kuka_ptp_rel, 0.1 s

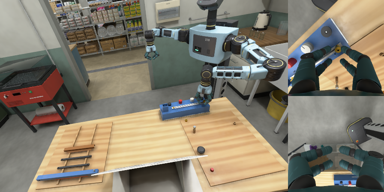R joints 95 87 -81 126 -81 101 70, 362 -340 235, 0 0 -100, -87 50 0, 13, tips 19 -15 109, 19 14 109, -19 15 109, -19 -15 109. L joints 70 66 -81 125 -103 87 172, 384 230 97, 1 1 -100, -39 92 0, 22, tips 19 19 131, 19 -19 131, -19 -18 131, -19 18 131. Torso joints 715. Base. Camera 1083 678 770, -39 -70 -60, -81 57 -14

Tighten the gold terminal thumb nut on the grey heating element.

R: PTP_REL {A1 -0.04, A2 0.03, A3 -0.03, A4 0.03, A5 -0.04, A6 -0.06, A7 -0.01}
R: GRIP(12.5)
L: PTP_REL {A1 -9.54, A2 -1.94, A3 10.49, A4 -0.18, A5 -2.62, A6 4.03, A7 -1.31}
L: GRIP(21.2)
